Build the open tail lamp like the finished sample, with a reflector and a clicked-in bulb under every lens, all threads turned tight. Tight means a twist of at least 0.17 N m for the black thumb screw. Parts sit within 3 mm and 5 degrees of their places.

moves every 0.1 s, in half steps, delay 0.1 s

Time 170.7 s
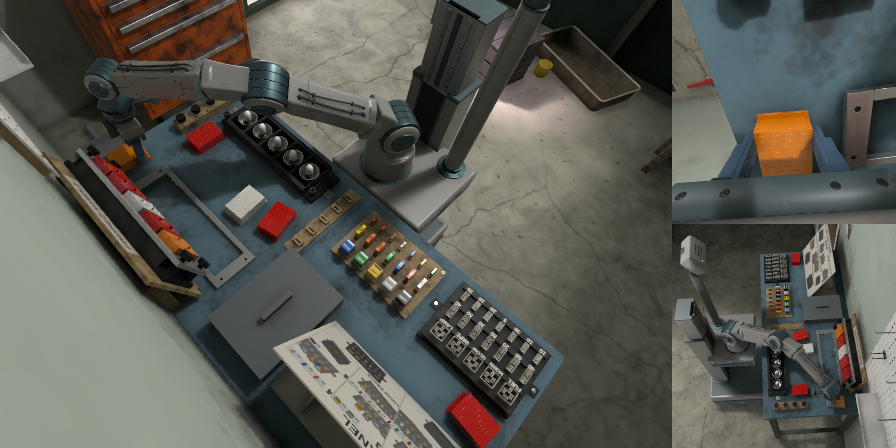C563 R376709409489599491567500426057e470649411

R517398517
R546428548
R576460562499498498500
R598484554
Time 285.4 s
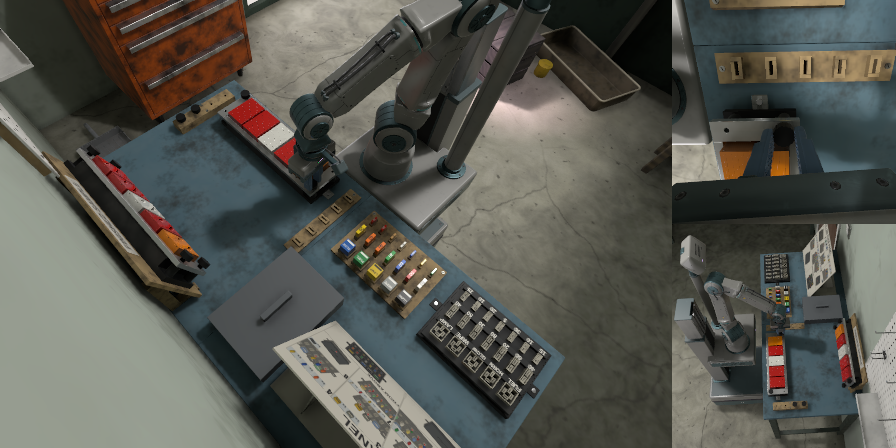C563 R497699382500600500428500430023e566603421

R497498503501620502500e521508469
R497498503501618502500
R498498504501618502500
R498498504501618502500
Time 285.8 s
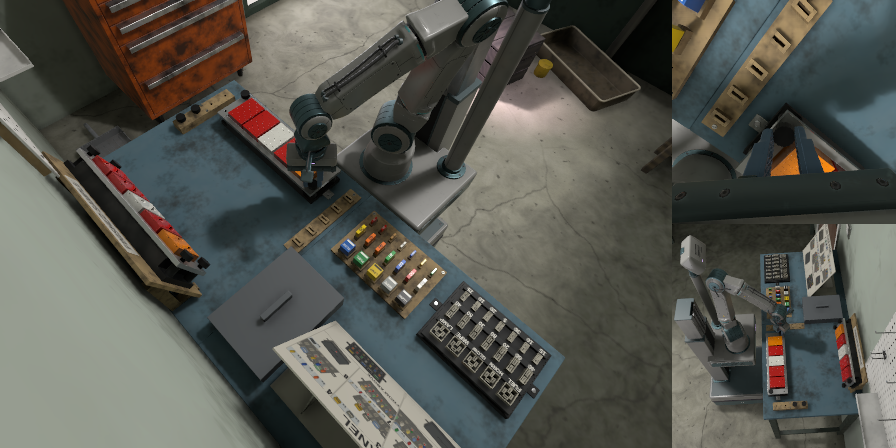C563 R496699382500600499400500507023e569604416

R498498504501620502500e530520443
R500498503503618500500e539530420
R500498503503604500500e546548390
R498498501503584500500e545562373
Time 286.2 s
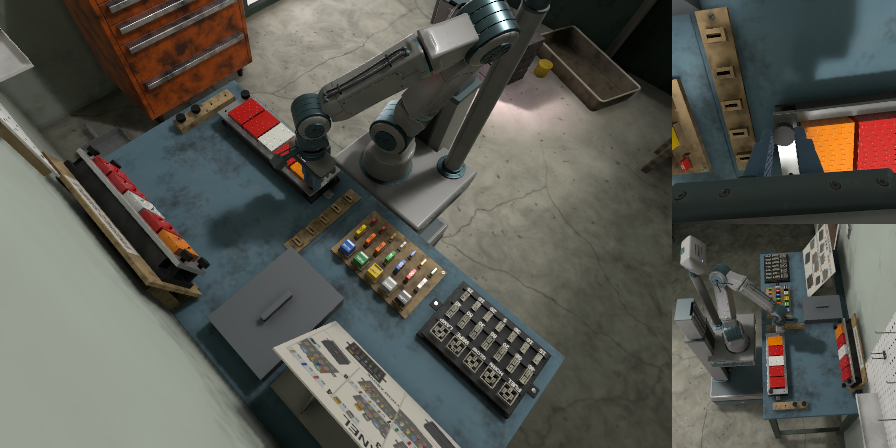C563 R496699382500600499438501578023e575608405

R498498501501562502500e534564385
R498498501501546502500e522556411
R498498501501526502500
hold
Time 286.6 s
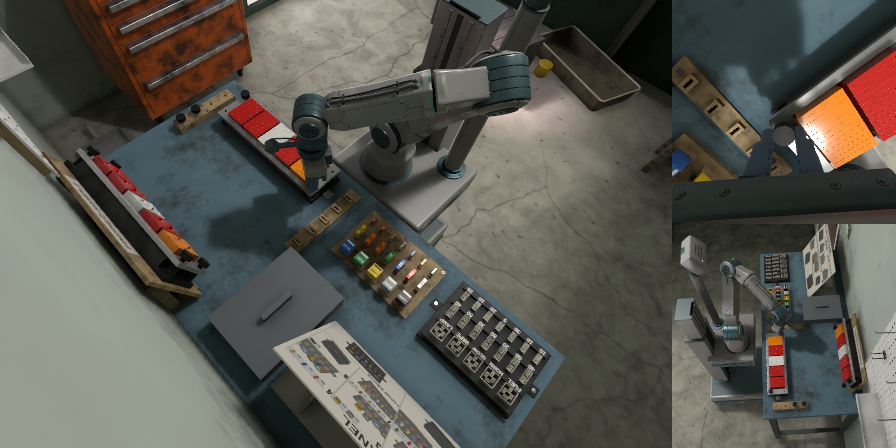C563 R496699382500600499476501597023e581619384

hold
R498498501500502500513
hold
hold
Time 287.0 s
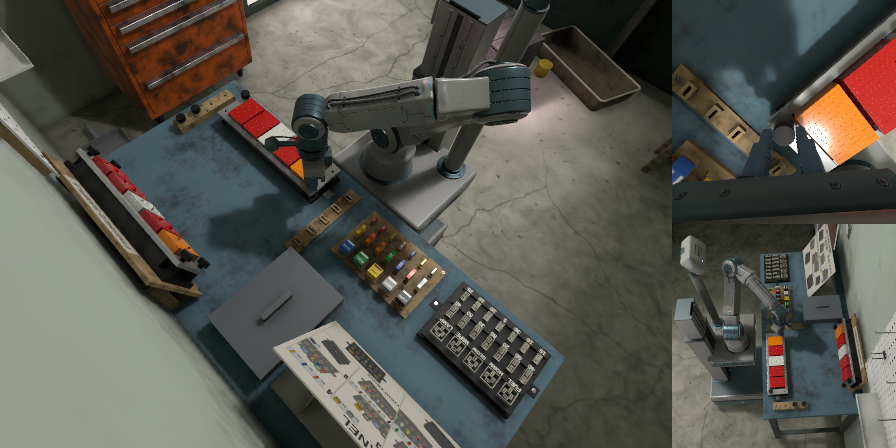C563 R496699382500600500484500599036e582620382

hold
R500498500e502508490
R498472501e509520474
R498442501e513534460
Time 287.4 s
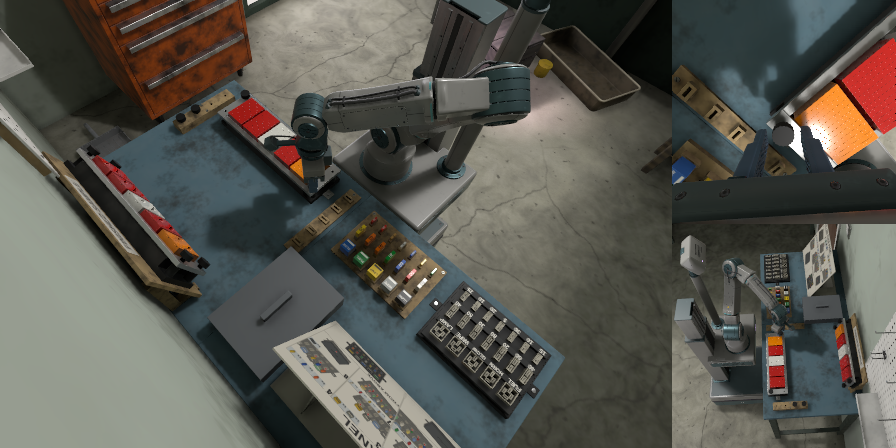C563 R496699382500600500484500599036e582621381

R500424500e510538453
R502426499e501538452
R500450500e496524467
R500480500
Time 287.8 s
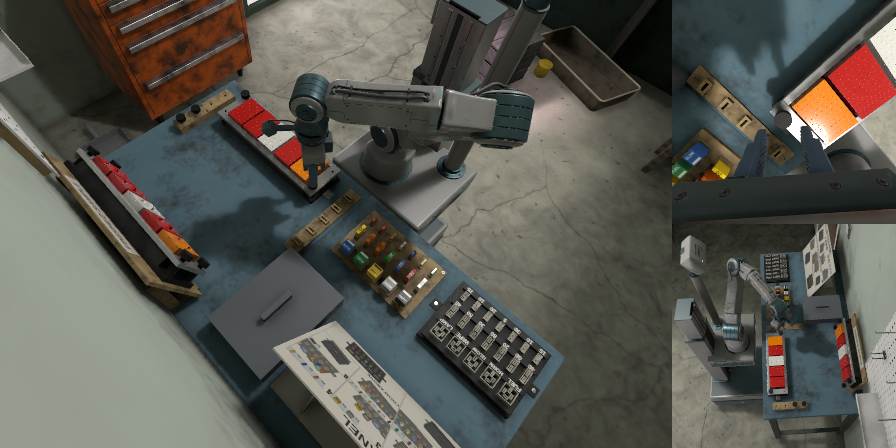C563 R496685382500600500484500599036e584628372

hold
R500500500
hold
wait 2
R498498501500498500500
